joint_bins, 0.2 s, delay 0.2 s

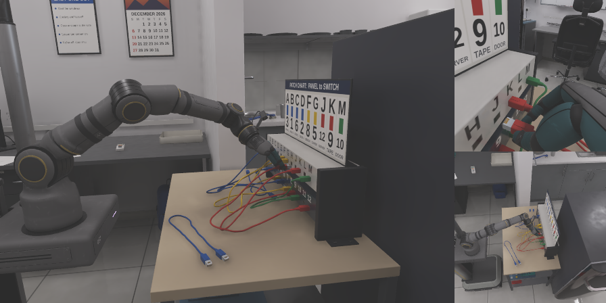R joints 6 51 40 66 94 -73 -28, 677 44 148, 63 1 -78, 1 -100 0, 4, tips 13 27 104, 14 50 105, 5 38 53. Torso joints 484. Base. Camera 433 -774 394, 10 97 -23, 99 -11 -3

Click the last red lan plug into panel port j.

128 128 128 128 128 128 128 0 128 128 128 128 128 128 128 128 128 128 128 128 128
